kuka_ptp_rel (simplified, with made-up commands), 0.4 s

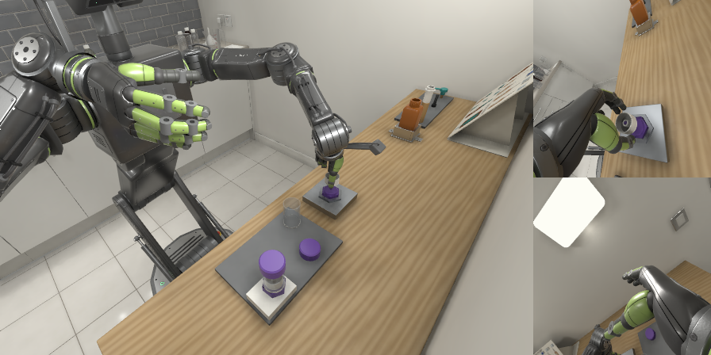R joints 83 49 -43 128 -131 80 -43, 498 -120 1314, 55 81 -22, 81 -58 -11, 96, tips 15 -12 123, 21 106 124, 4 106 125, -13 107 122, -28 104 102. L joints 97 16 -114 58 91 -108 151, 558 227 956, -1 0 -100, 39 -92 -1, 51, tips 15 -14 124, 24 -80 126, 6 -80 125, -10 -40 66, -21 -39 60. Torso joints 435. Base. Camera 801 -327 1452, -51 57 -64, 78 63 -7

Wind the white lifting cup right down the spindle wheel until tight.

R: PTP_REL {A1 0.08, A2 -0.06, A3 -0.02, A4 -0.06, A5 0.02, A6 0.04, A7 -0.02}
L: PTP_REL {A1 0.06, A2 -0.13, A3 -0.11, A4 -0.20, A5 0.12, A6 0.02, A7 -0.11}
L: GRIP(44.6)
L: SET_thumb({thumb_x -0.1, thumb_y -4.9, thumb_z 0.0})
L: SET_index({index_x 0.0, index_y 5.2, index_z 0.0})
L: SET_middle({middle_x 0.0, middle_y 5.1, middle_z 0.0})
